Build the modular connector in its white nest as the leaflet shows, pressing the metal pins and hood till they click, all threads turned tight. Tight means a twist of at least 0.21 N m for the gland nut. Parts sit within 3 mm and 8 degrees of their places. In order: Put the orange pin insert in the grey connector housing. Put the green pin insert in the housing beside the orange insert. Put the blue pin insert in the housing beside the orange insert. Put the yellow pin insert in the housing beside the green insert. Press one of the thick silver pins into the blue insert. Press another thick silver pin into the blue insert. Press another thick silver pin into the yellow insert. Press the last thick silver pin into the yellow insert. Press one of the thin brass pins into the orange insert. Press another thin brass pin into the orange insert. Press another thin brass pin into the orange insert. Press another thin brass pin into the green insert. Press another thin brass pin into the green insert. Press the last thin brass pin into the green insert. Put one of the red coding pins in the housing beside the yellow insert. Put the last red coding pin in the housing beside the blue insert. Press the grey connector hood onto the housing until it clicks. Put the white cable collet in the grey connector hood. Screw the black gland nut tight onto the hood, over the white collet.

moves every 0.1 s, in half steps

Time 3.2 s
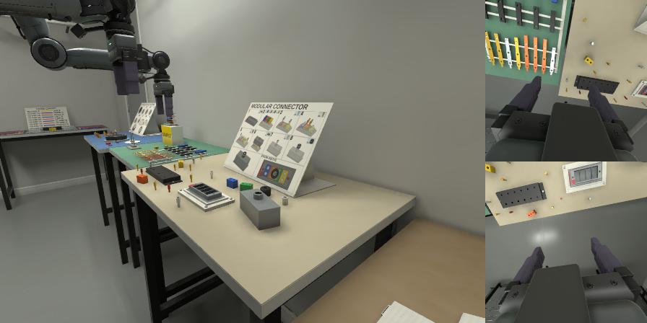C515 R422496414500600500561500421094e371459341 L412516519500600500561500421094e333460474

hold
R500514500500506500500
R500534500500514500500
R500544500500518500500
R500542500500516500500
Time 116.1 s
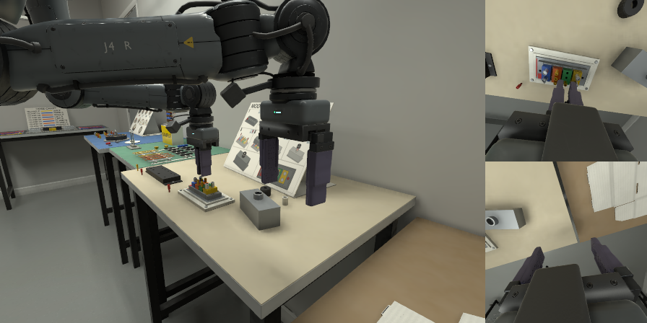C515 R514535335500600500550500413094e426489318 L468552413500600500561500421012e381492420

B501500501
B507494509
B518484522
B529474534
B535470540
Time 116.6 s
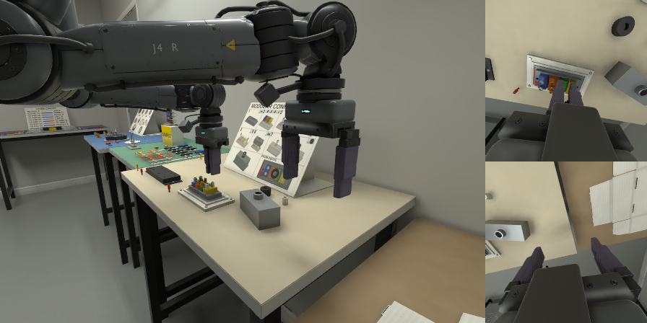C515 R528535343500600500556500417094e438489318 L477552417500600500567500426012e388492418

B534471539
B526477531
B514487517
hold
hold
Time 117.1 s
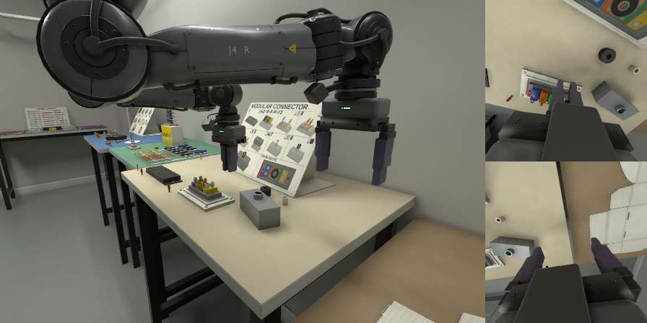C515 R542535352500600500562500422094e458489321 L486552422500600500572500431012e399492415

hold
hold
hold
hold
L493502521500500500508
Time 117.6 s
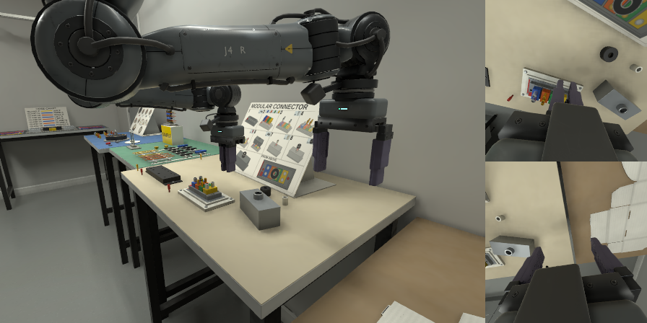C515 R542535352500600500562500422094e457489321 L485552422500600500572500431012e398492416

L486506546500502500500
L474508572
L468508588500504500500
L467508597
L468508600500504500500
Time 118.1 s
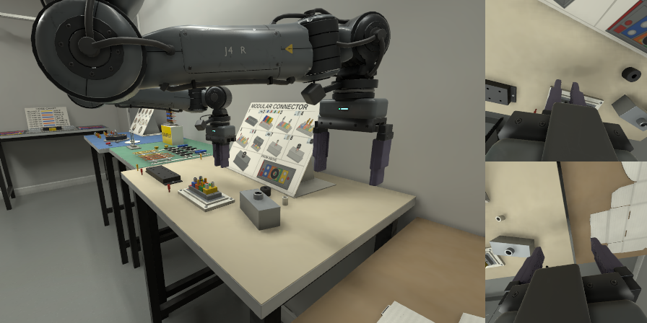C515 R542535352500600500562500422094e457489321 L478554444500600499570500429020e396492417

L466508601
L466506601502504499500
L466506601502504499500
L466506601500504500500
L466504601
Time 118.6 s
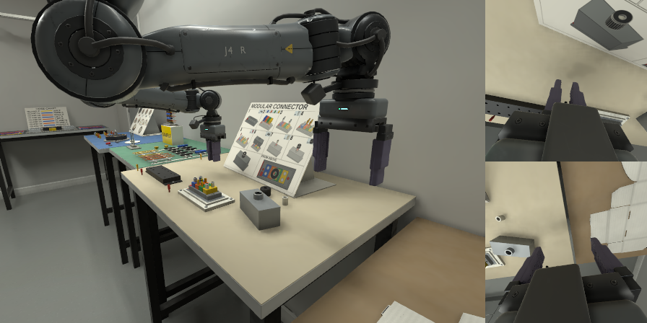C515 R542535352500600500562500422094e457489321 L468556472500600499568499426020e398492423

L466502601502504499500
L466502603e511490561
L466502601501504502500
L466500601
L466500601500504500500
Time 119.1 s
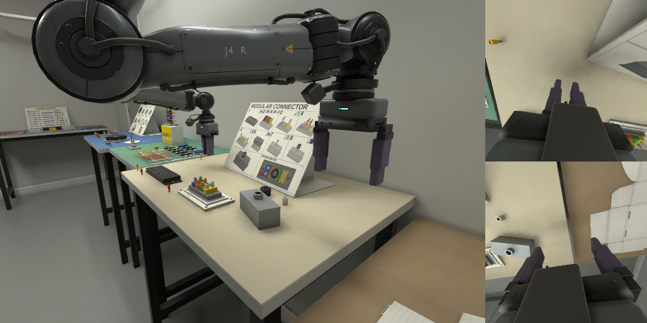C515 R542535352500600500562500422094e457489321 L459557501500600499565500424020e401489439

L466500601502504499500
L466500601502504499500
L466502601
L467502597500502500500
L473504582502502499500
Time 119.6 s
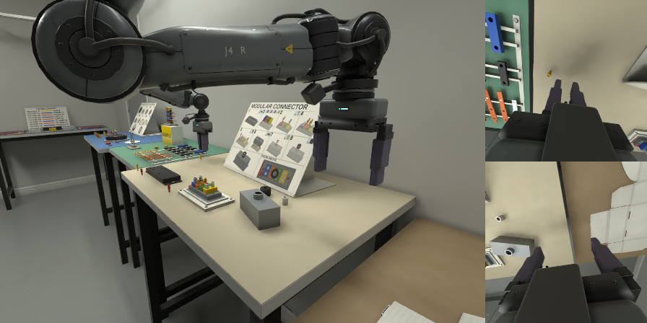C515 R542535352500600500562500422094e457489321 L450557528500600499563500422020e401480460

L480510564502504499500
L487516537
L495516518
hold
L498502501
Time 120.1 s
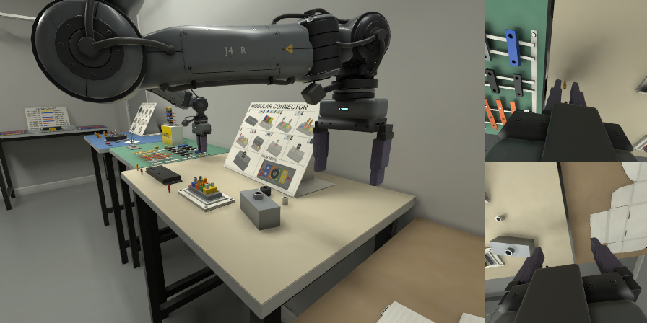C515 R542535352500600500562500422094e457489321 L447561535500600500561500421020e402474469

hold
hold
hold
L500508500
L498516499
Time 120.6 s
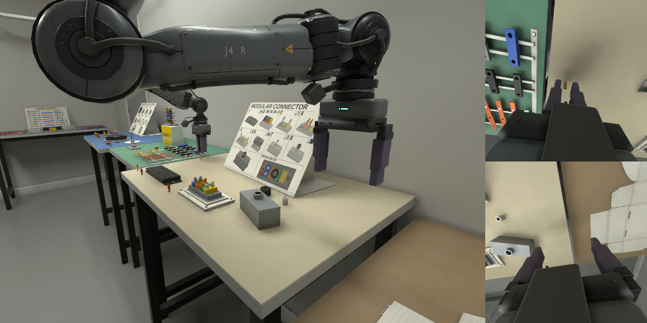C515 R542535352500600500562500422094e457489321 L447562535500600500561500421020e402474469

L498520499
L500522500500500500480
L500516500
L501508502
L500504500
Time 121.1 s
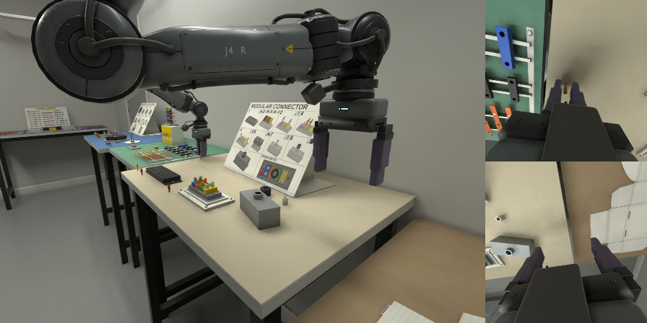C515 R542535352500600500562500422094e457489321 L447566535500600500561500421019e403473470

hold
L500500500
hold
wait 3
L502478499
L503452495
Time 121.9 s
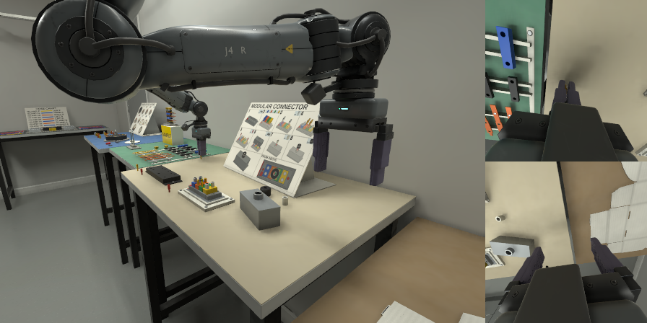C515 R542535352500600500562500422094e457489321 L447564535500600500561500421006e403473469

L506430476
L509422452
L514440423
L517466404
L520486393
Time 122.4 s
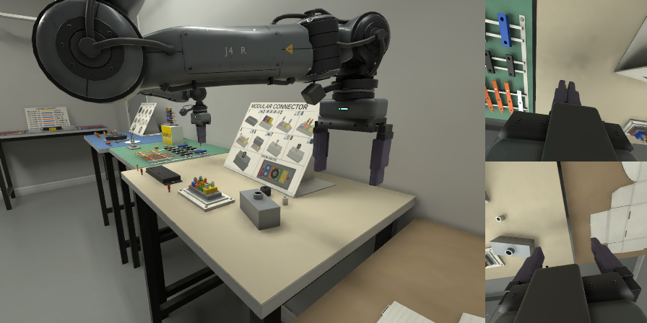C515 R542535352500600500562500422094e457489321 L450547520501600501561500421006e404484452

L521498390
L521502390
L523502388
L523502388
L524502392
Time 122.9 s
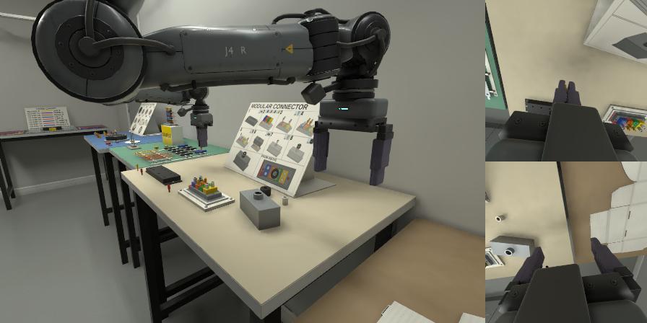C515 R542535352500600500562500422094e457489321 L456547490500600501561500421006e406491425

L522502392
L522500392
L524500392
L524502392
L522502392
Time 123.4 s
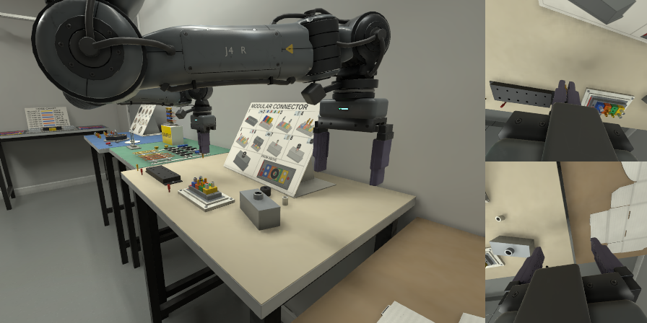C515 R542535352500600500562500422094e457489321 L462547460500600501561501421006e399492408

L522500392
L522500392
L522502392
L522504394
L521506398
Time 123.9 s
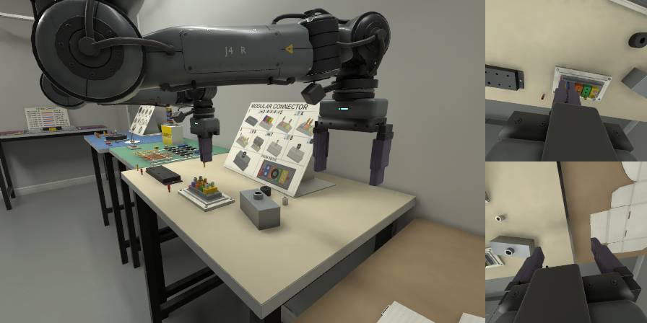C515 R542535352500600500562500422094e457489321 L468547429500600501561501421006e389492405

L520516415
L515526436
L509528466
L503524489
L500514500
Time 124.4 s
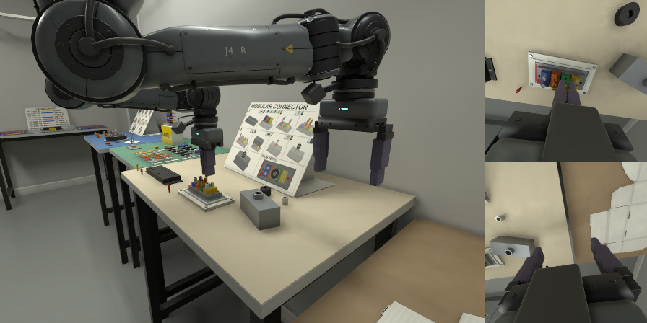C515 R542535352500600500562500422094e457489321 L471553415500600500561500421006e388493413

hold
hold
hold
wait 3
L498502499
L498506499
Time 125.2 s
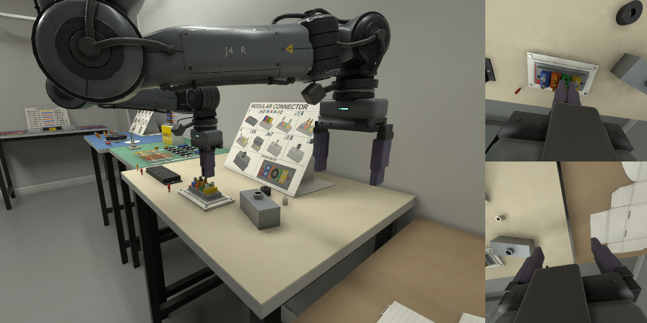C515 R542535352500600500562500422094e457489321 L471554415500600500561500421006e387493414

L498510499
L498510501
L498510501
L500510500
hold
